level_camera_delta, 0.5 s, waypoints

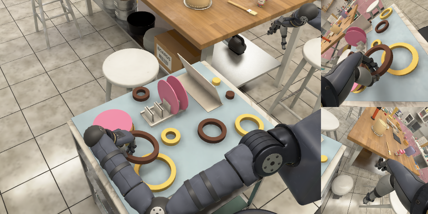R 531 867 1210, 0 100 0, -31 0 95, 96, tips 15 -12 123, 21 106 124, 4 106 125, -13 107 122, -28 104 102. L -124 999 677, 0 100 -1, -65 0 -76, 10, tips 15 -34 124, 24 -58 126, 6 -60 125, -10 -42 56, -22 -42 51. Base. Camera 1128, 0 74 67, 100 0 0

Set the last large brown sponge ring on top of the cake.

R500500500t500500500 L416473603501455501490t502487496i498509497m500507496r500500500l501500500 B500500500
